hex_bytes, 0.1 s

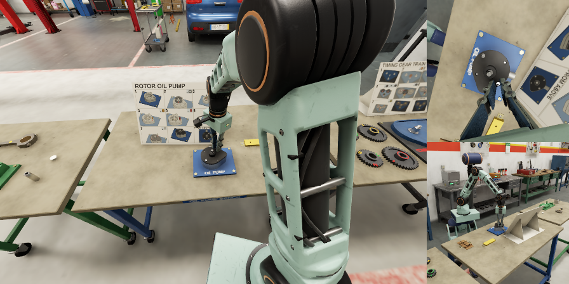R 15 517 444, 0 100 -1, -69 0 73, 14. Base. Head 12 48. Camera 601, 0 74 67, 100 0 0

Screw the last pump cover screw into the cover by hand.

8008008008037FE54AE64800800800800800
